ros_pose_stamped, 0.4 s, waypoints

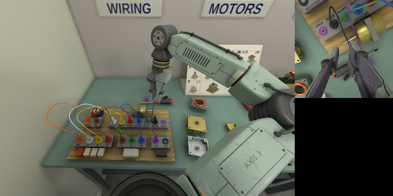R 629 -31 143, -9 6 -99, 50 87 0, 19. Base. Camera 239 2 503, 73 2 -69, 2 -100 0
pose: {position: {x: 0.6289, y: -0.0306, z: 0.1434}, orientation: {x: -0.259, y: -0.964, z: -0.015, w: 0.053}}
gripper: {position: 0.0192}
base: {forward: 0.0000, left: 0.0000, turn_left: 0.000}

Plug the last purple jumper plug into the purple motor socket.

pose: {position: {x: 0.7064, y: 0.0007, z: 0.1242}, orientation: {x: -0.061, y: -0.991, z: 0.004, w: -0.118}}
base: {forward: 0.0000, left: 0.0002, turn_left: 0.000}
